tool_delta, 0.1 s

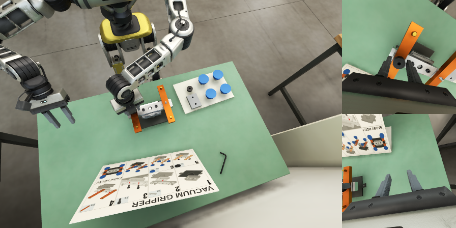R -378 575 160, 19 82 -54, -94 0 -34, 43. L -144 639 235, 0 100 0, 87 0 50, 39. Base. Camera 762, 3 94 33, 100 -4 0

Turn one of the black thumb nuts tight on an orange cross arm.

R500500500 L500500500500500442500 B500500500
